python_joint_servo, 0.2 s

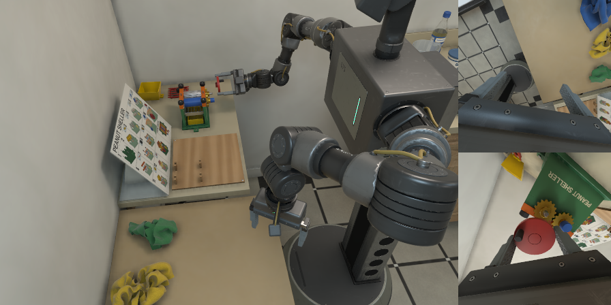R joints 33 75 -106 91 72 -9 32, 488 -578 146, 100 0 -3, -2 71 -70, 75. L joints 137 49 -130 132 -69 19 -136, 401 340 313, 0 0 -100, 84 -54 1, 110. Torso joints 845. Base. Camera 526 805 1059, -3 -71 -70, -99 10 -6
right.servo_j([0.583, 1.314, -1.844, 1.585, 1.251, -0.154, 0.564])
right.gripper.move(0.075)
left.servo_j([2.384, 0.859, -2.270, 2.306, -1.205, 0.339, -2.382])
left.gripper.move(0.110)
torso.move(0.845)
base.move(0.000, 0.000, 0.000)

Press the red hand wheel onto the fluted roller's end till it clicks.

right.servo_j([0.480, 1.204, -1.772, 1.426, 1.298, -0.134, 0.595])
right.gripper.move(0.065)
left.servo_j([2.382, 0.860, -2.271, 2.307, -1.204, 0.337, -2.382])
